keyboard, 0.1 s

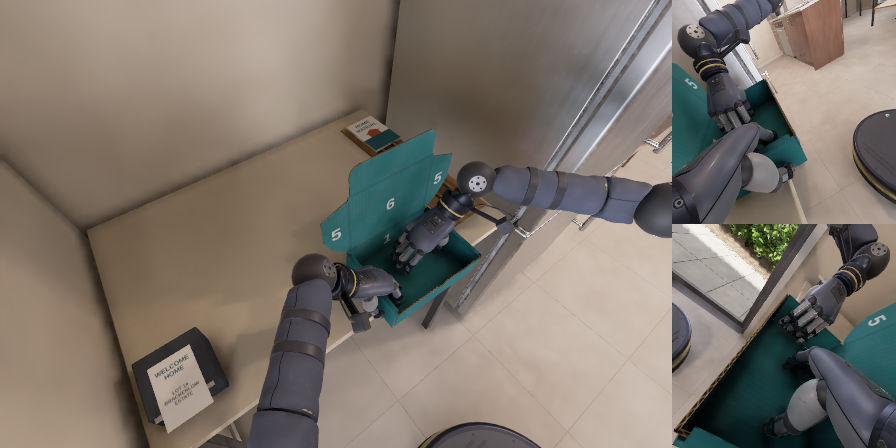R 186 657 398, -2 100 3, -83 0 -55, 80, tips 15 1 125, 21 94 126, 4 97 125, -13 97 122, -27 97 106. L 82 650 270, 16 98 -15, -84 5 -54, 12, tips 20 -45 122, 21 -73 125, 5 -71 124, -17 -71 121, -30 -98 106. Base. Camera 1474, -1 79 61, 100 2 0

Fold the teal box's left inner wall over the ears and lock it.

R> z5 L> x12 index 0 3 -1 ring 0 1 0
